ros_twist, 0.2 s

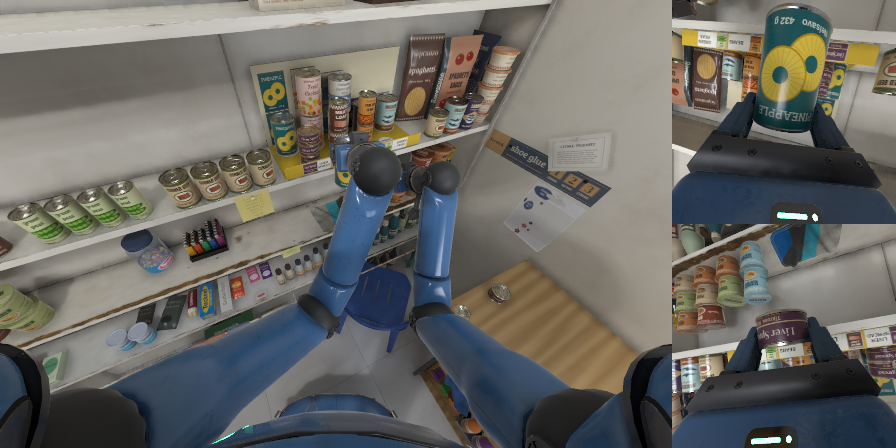R 685 -169 400, 75 24 -62, -31 95 0, 64. L 621 -31 548, 92 13 -38, -14 99 0, 74. Base. Head 0 49. Camera 112 3 856, 66 0 -75, 0 -100 0

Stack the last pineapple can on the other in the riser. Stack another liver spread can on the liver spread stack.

right_twist: {linear: {x: 0.000, y: 0.000, z: 0.000}, angular: {x: 0.00, y: 0.00, z: 0.00}}
right_gripper: {position: 0.054}
left_twist: {linear: {x: 0.000, y: 0.000, z: 0.000}, angular: {x: 0.00, y: 0.00, z: 0.00}}
left_gripper: {position: 0.065}
cmd_vel: {linear: {x: 0.021, y: 0.120}, angular: {z: 0.30}}
head: {pan: 0.00, tilt: 0.00}
